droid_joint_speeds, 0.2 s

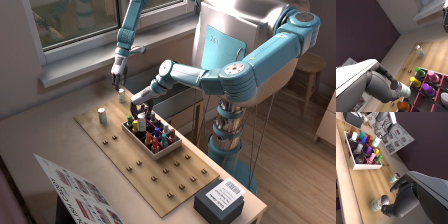R joints 28 82 -62 113 54 -20 16, 380 -354 101, 4 2 -100, 87 49 5, 26, tips 15 18 124, 15 75 125, 6 44 74. L joints 83 7 -108 95 35 -63 86, 460 -73 152, 4 -2 -100, -92 39 -5, 14, tips 15 -25 125, 15 -66 126, 6 -43 64. Torso joints 396. Base. Camera 947 677 922, -49 -59 -64, -78 63 1

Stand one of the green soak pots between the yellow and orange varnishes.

[0.00, -0.01, -0.01, -0.02, 0.01, 0.02, -0.02, 0.73, 0.000, 0.000, 0.000, 0.000, 0.000, 0.000, 0.000, 0.000, 0.000, -0.18, -0.07, -0.05, -0.18, -0.16, 0.07, 0.03, 1.00, 0.000, 0.000, 0.000, 0.000, 0.000, 0.000, 0.000, -0.005, -0.002, 0.000, 0.000, 0.000, 0.00]
